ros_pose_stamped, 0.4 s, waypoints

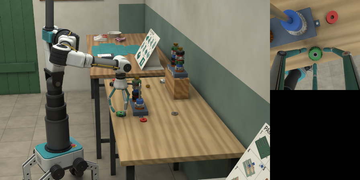R 185 -559 30, 0 0 -100, -94 -34 0, 71, tips 0 -41 200, 36 21 200, -36 21 200. Base. Camera -896 -2324 917, 52 78 -34, 83 -55 0
pose: {position: {x: 0.1846, y: -0.5587, z: 0.0299}, orientation: {x: -0.820, y: 0.573, z: -0.001, w: 0.001}}
gripper: {position: 0.0707}
thumb: {thumb_x: 0.0000, thumb_y: -0.0415, thumb_z: 0.2000}
index: {index_x: 0.0361, index_y: 0.0211, index_z: 0.1998}
middle: {middle_x: -0.0364, middle_y: 0.0206, middle_z: 0.1998}
base: {forward: 0.0000, left: 0.0000, turn_left: 0.000}

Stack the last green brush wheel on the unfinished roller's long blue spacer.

pose: {position: {x: 0.1850, y: -0.5581, z: 0.0175}, orientation: {x: -0.819, y: 0.573, z: -0.002, w: 0.002}}
gripper: {position: 0.0683}
thumb: {thumb_x: 0.0000, thumb_y: -0.0406, thumb_z: 0.2000}
index: {index_x: 0.0354, index_y: 0.0207, index_z: 0.1998}
middle: {middle_x: -0.0354, middle_y: 0.0203, middle_z: 0.1998}
base: {forward: 0.0000, left: 0.0004, turn_left: 0.000}
